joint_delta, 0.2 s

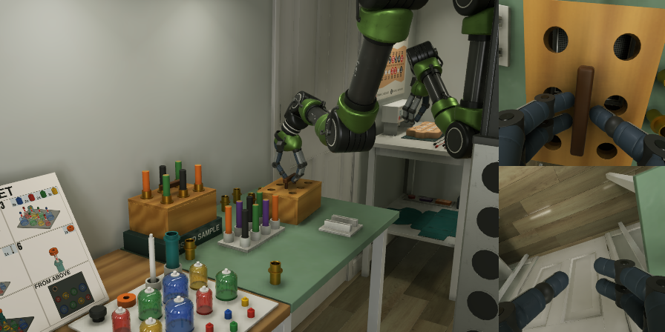R joints 31 -6 140 -32 -98 -126, 365 -450 285, 26 -8 -96, 9 99 -6, 25, tips 0 -22 145, 12 20 146, -12 21 147. L joints -33 23 77 -27 -78 -129, 564 -50 119, -10 -2 -99, 95 30 -11, 14, tips 0 16 144, 12 -15 146, -12 -16 146. Torso joints 721. Base. Camera -457 1144 554, 69 -68 -25, -70 -71 0

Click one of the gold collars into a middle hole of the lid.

R485501495496495507506t500497500i500504500m500503500 L500501504500496498503t500501501i500497500m500498500 B500500500
